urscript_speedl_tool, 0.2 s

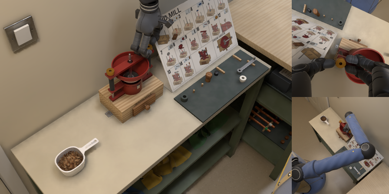R 13 880 941, 0 100 0, -50 0 -87, 27, tips 0 -26 158, 15 24 161, -15 24 160. Base. Camera 1095, 0 78 63, 100 0 0

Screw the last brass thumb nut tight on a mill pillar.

speedl(in_tool([0.002, 0.001, -0.001, 0.01, -0.01, 0.08]), a=5)
rq_move(227)
set_thumb([0.000, 0.012, 0.002])
set_index([0.000, -0.015, 0.000])
set_middle([0.000, -0.013, 0.000])
set_base([0.000, 0.000, 0.00])
